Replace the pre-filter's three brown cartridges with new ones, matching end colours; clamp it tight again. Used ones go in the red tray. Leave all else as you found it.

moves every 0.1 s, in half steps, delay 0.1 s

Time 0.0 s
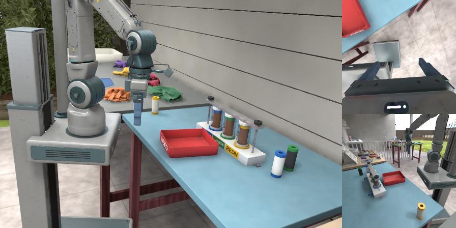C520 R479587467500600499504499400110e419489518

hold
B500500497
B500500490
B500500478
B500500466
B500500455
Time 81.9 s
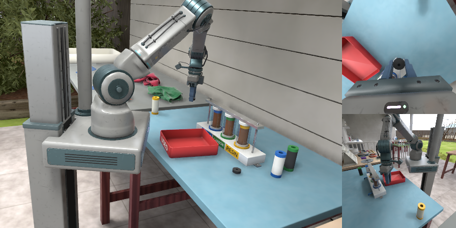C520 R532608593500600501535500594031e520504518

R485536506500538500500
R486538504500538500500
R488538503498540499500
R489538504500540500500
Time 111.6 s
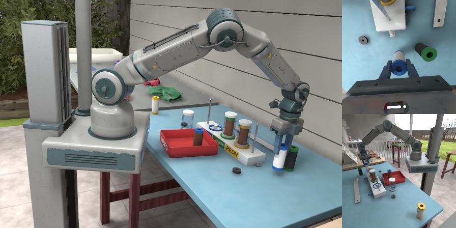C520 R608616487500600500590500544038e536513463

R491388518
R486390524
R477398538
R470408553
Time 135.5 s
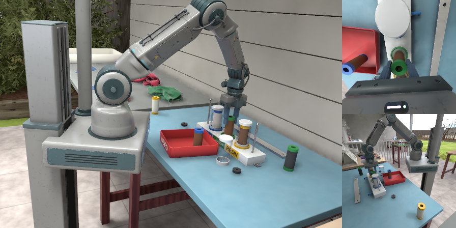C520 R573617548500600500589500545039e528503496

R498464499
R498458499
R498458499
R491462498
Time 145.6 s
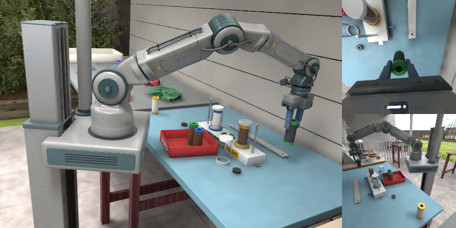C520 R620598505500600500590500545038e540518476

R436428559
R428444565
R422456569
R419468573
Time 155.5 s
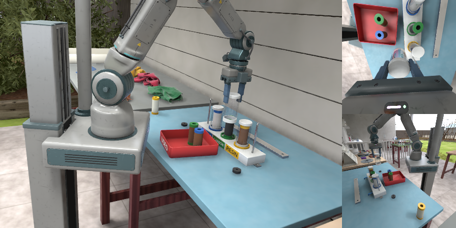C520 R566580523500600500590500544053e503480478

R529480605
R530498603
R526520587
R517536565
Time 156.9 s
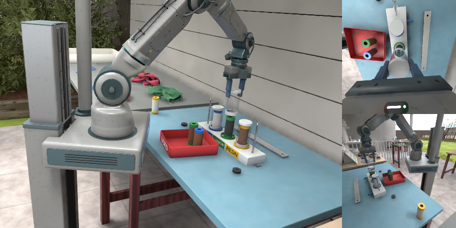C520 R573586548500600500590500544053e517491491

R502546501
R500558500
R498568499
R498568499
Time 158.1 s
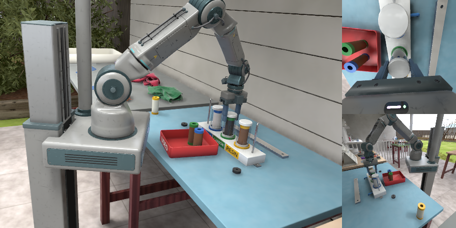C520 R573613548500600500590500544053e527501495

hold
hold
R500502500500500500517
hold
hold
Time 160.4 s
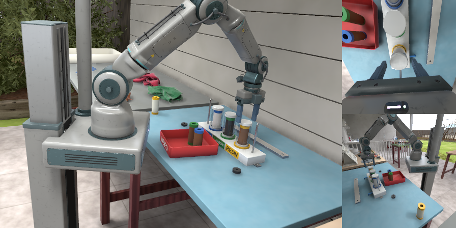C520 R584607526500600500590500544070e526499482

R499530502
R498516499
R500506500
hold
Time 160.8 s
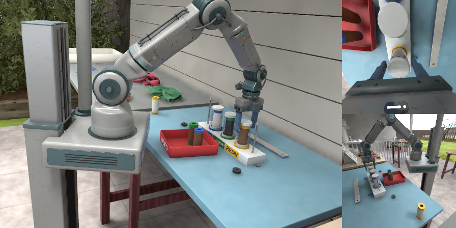C520 R584614526500600500590500544070e529502483

R500498500500500500479
hold
hold
hold
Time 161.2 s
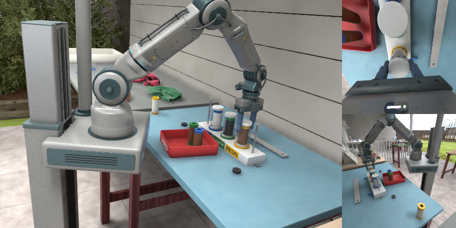C520 R584613526500600500590500544053e529502483

hold
R500500500500500500494
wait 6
R500490500
R500476500
R501452498
R501434498e478474483
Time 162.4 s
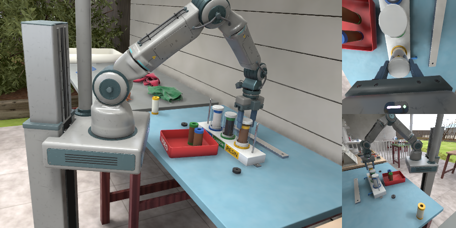C520 R584611526500600500590500544053e528501483

R500416500e472468483
R500410500e469466488
R498412499e467468494
R494426495
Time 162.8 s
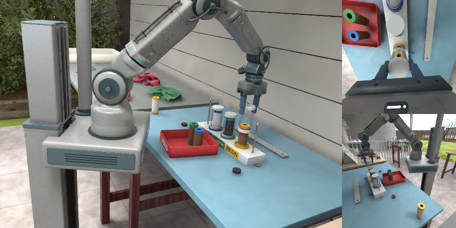C520 R584594526500600500590500544053e522495480

R479448478
R461470456
R441498436
R432524425
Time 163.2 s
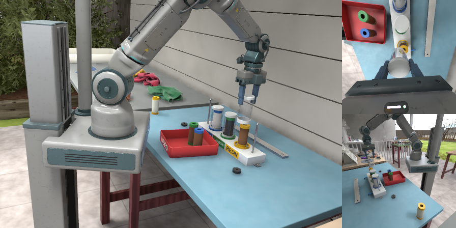C520 R579585520500600500590500544053e514488477

R435556431
R448580443
R464598459
R476606473
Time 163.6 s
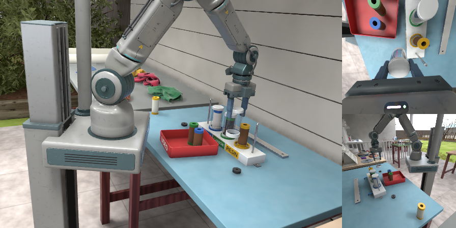C520 R567597507500600500590500544053e507483472

R484606485
R491596493
R495572496
R498548499
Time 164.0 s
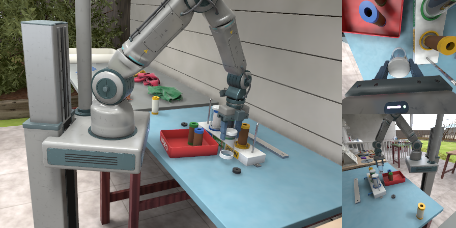C520 R564618504500600500590500544053e517490472

R500528500
R500520500
hold
hold
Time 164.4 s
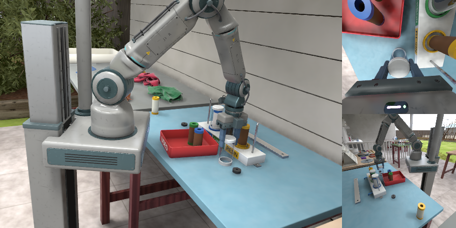C520 R564623504500600500590500544053e521494473

hold
R500500500
hold
hold
hold
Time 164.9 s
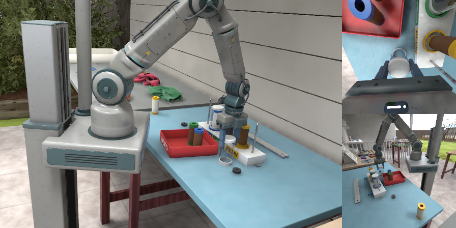C520 R564623504500600500590500544053e521494473

hold
hold
hold
hold
R500500500500500500517
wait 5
R500490500
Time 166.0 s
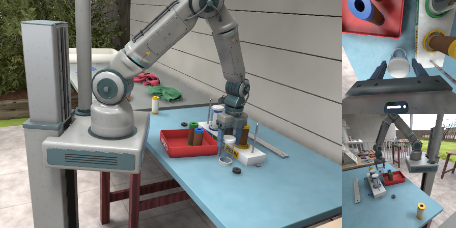C520 R564623504500600500590500544070e521494473

R500476500
R500450500
R502428501500500500487
R513414513
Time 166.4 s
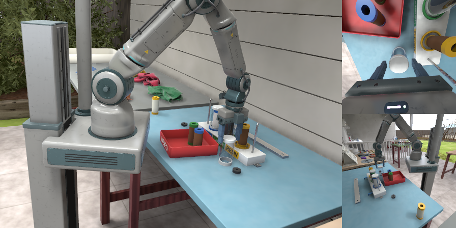C520 R564616504500600500590500544070e518491472

R526414528
R547434550
R562460567
R570492579
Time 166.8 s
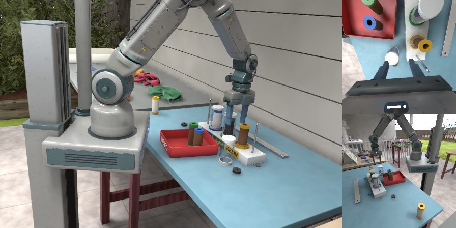C520 R570601511500600500590500544057e512487473

R570514576
R554536558
R534552537
R515560517
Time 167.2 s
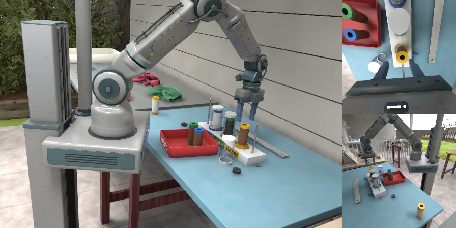C520 R583606526500600500590500544057e526498481

R503560505
R498548499
R498534499
R501516498
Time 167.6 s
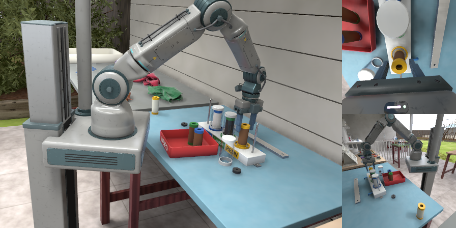C520 R584616526500600500590500544057e530502483

hold
R500500500
R500500500500500500474
hold
hold
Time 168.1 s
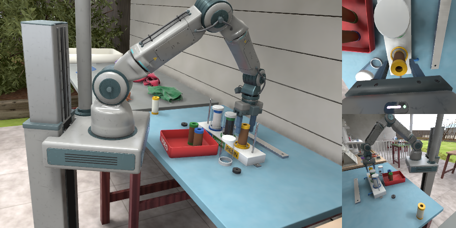C520 R584617526500600500590500544052e530503483

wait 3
R500490500500500500490
R500482500
R500470500
R500460500
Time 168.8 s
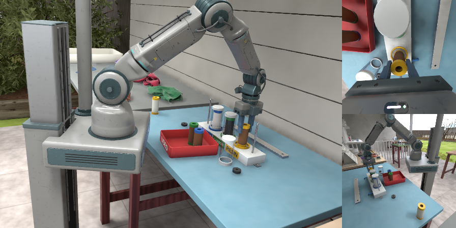C520 R584617526500600500590500544039e530503483

R500458500
R498456499
R489452501500508500500
R476442504500518500500
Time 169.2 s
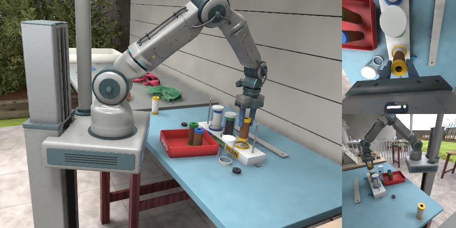C520 R584609526500600500590500544039e527500482

R445440508499530502500
R417446511499534502500
R399458514500536500500
R391470515500538500500
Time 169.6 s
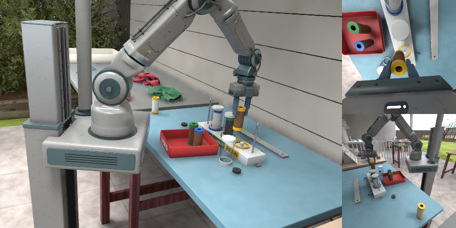C520 R574598528500600500596500528039e517490483

R388480516500538503500
R388488516500538503500
R388492516499538502500
R387494517500538500500
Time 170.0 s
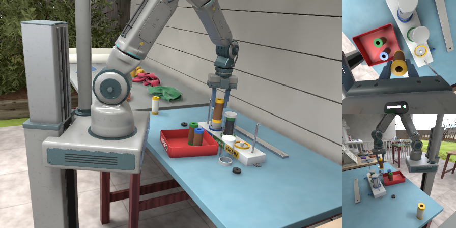C520 R552593531500600500600500502039e501479485

R387498517500536500500
R391506515499536502500
R399526514499536502500
R413546513500536500500
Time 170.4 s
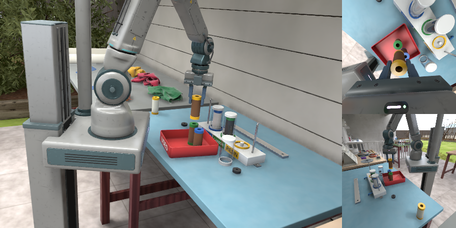C520 R529593535500600500597500476039e486473488

R437568509500534500500
R462576506500530500500
R483564502500522503500
R494540501502512501500
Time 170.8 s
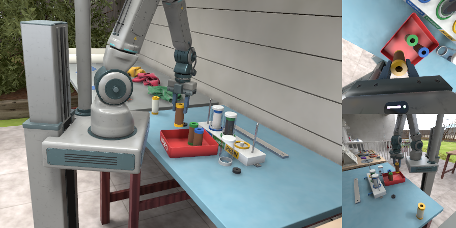C520 R516605537500600500589500454039e487475494

R498518499500506500500
hold
hold
hold
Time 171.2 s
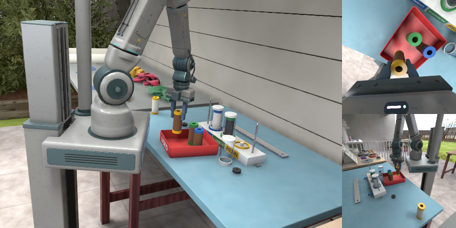C520 R515611537500600500586500448039e492477497

hold
R503510500
R503526500
R502546501
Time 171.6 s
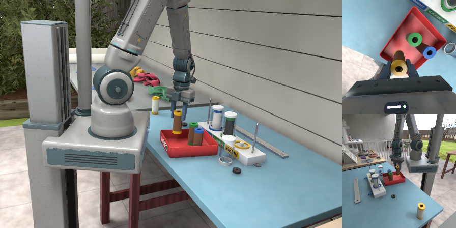C520 R515612537500600500586500448039e492477498

R500558500
R500552500
R500540500
R500526500
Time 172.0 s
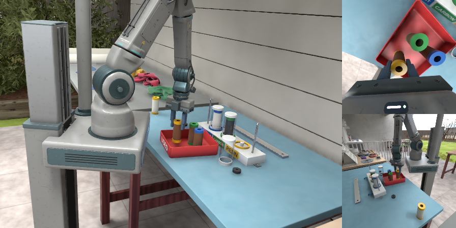C520 R515622537499600500586500449039e499483505

R498518499
R500510500
hold
hold
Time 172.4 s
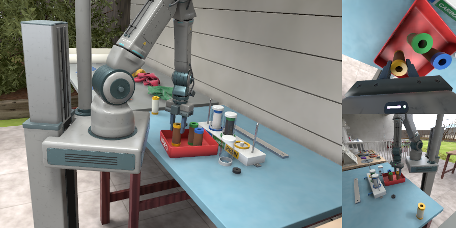C520 R515626537500600500586500449039e501485509

R500500500500500500517
hold
hold
hold
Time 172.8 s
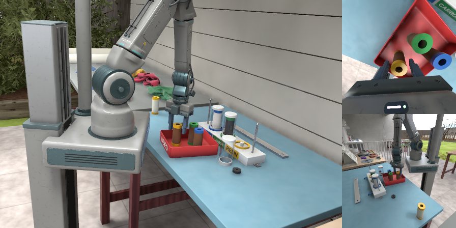C520 R515626537500600500586500449056e501485509

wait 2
R500488500
R500470500
R500444500501496498500
R498426506500490500500
R490420528500482500500
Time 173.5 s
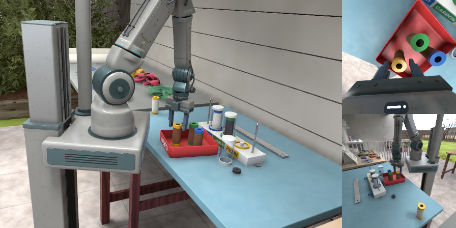C520 R515620537500600500586500449056e498482504

R482426555500476500500
R475446583500470500500
R469466600500468500500
R464486609499468502500
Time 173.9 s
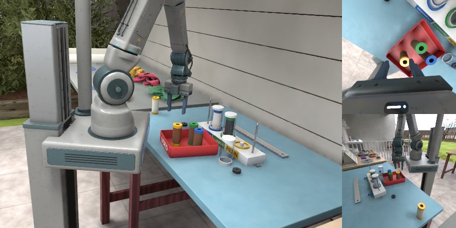C520 R512605547501600500593500463056e490476499

R464494612500470500500
R464500612502470501500
R466500611502468501500
R464500612502468501500
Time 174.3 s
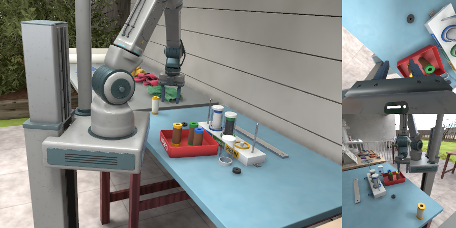C520 R505603569500600500599500484056e493481510

R464500612501468498500
R464502612501470498500
R464504612500470500500
R464504612502468501500
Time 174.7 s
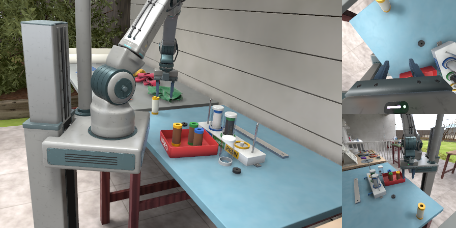C520 R497604595500600500600500509056e496492528

R463504611502468501500e507562572
R464504609503468500500e501566572
R465506608500470500500
R468510598500474500500
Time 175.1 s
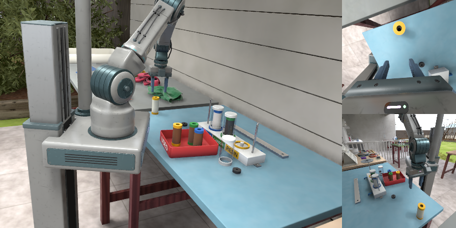C520 R490604614500600500596500528056e497502539

R473514578501478498500
R485520547503484500500
R494520521
R501514506
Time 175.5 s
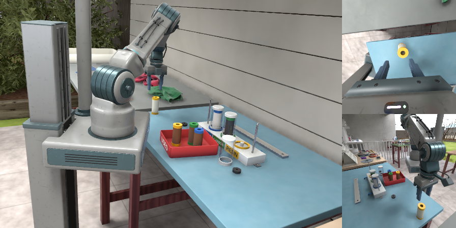C520 R485607631500600500590500543056e494514550

hold
hold
R500500497
hold
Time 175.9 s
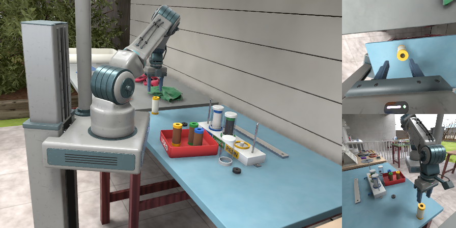C520 R485609631500600500590500544056e494515551

R502504501500498500500
R507512508
R510530513
R510550516
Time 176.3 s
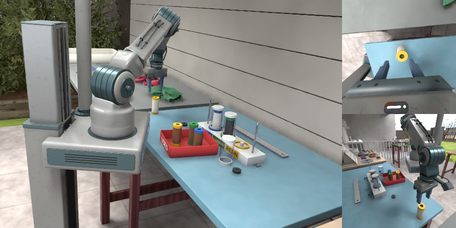C520 R486611632500600500589500545056e494516552

R507562511
R503562505
R502552501
R500538500
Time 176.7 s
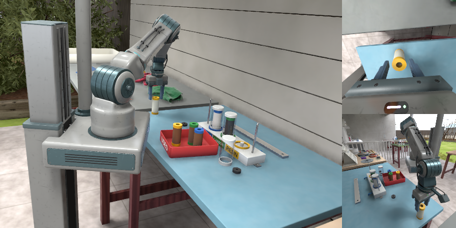C520 R487623634500600500589500545056e495523556

R498524499
hold
hold
hold
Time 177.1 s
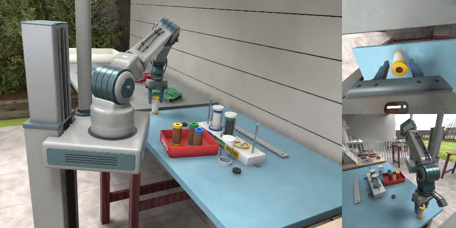C520 R487627634500600500589500545056e495526557

R500500500500500500475
hold
hold
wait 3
R501486498500500500490
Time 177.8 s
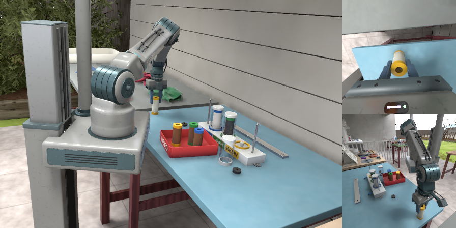C520 R487627634500600500589500545038e495526557

R501470498
R504440495
R507418491
R517400482
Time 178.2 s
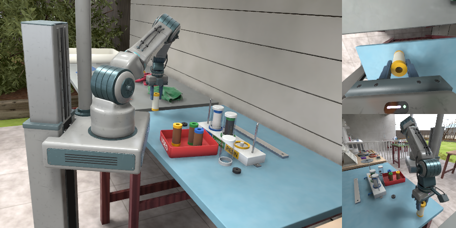C520 R488619634500600500589500545038e495523556

R526396470
R540400456
R549410445
R559424435e530442430
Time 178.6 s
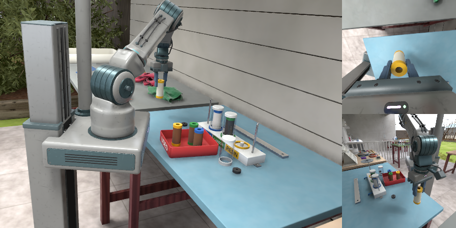C520 R494599627500600500589500545038e496510546

R564436429
R569450422
R572458419
R574468416
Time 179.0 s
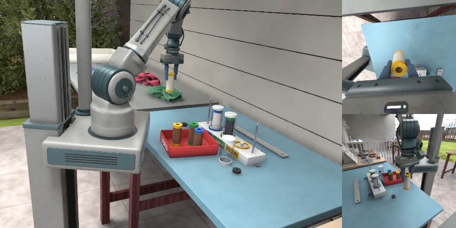C520 R507587612500600500589500545038e502499532

R577474416
R578482414
R577484413
R577490413
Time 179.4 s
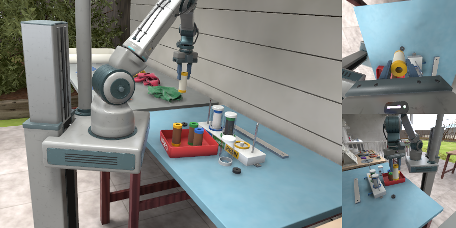C520 R522582595500600500589500545038e505491517

R577494413
R578498414
R578498414
R578498414
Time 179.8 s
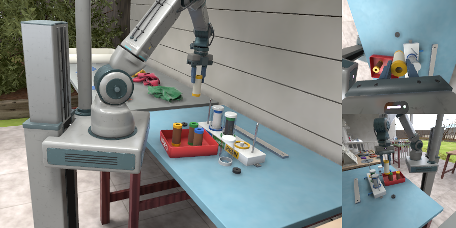C520 R538581578500600500589500545038e507487504

R577500413
R577500413
R578500414
R578500414
